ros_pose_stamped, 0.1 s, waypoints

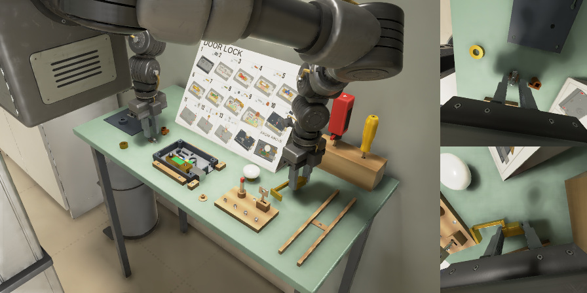R 506 -304 36, 1 0 -100, 98 -18 1, 39. L 400 175 35, 0 0 -100, 100 0 0, 24. Base. Camera -173 -649 659, 60 56 -57, 68 -74 0
right_pose: {position: {x: 0.5063, y: -0.3036, z: 0.0362}, orientation: {x: 0.767, y: 0.642, z: 0.003, w: 0.001}}
right_gripper: {position: 0.0395}
left_pose: {position: {x: 0.3996, y: 0.1750, z: 0.0354}, orientation: {x: -0.706, y: -0.708, z: 0.000, w: 0.002}}
left_gripper: {position: 0.0235}
base: {forward: 0.0000, left: 0.0000, turn_left: 0.000}

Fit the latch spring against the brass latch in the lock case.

right_pose: {position: {x: 0.4811, y: -0.2428, z: 0.0768}, orientation: {x: 0.867, y: 0.498, z: 0.000, w: 0.000}}
right_gripper: {position: 0.0000}
left_pose: {position: {x: 0.3993, y: 0.1746, z: 0.0355}, orientation: {x: -0.707, y: -0.707, z: 0.000, w: 0.000}}
base: {forward: -0.0001, left: 0.0000, turn_left: 0.000}
